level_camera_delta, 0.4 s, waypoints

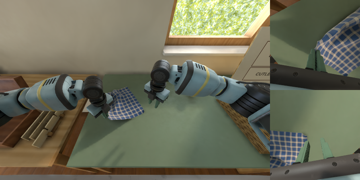R 102 405 302, 0 100 0, 72 0 -69, 31. L -160 444 252, 0 100 -1, 59 1 81, 2. Base. Head 0 45. Camera 529, 0 70 71, 100 0 0

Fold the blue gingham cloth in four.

R485518509500473500500 L500500500501500500502 B500501500 E501500
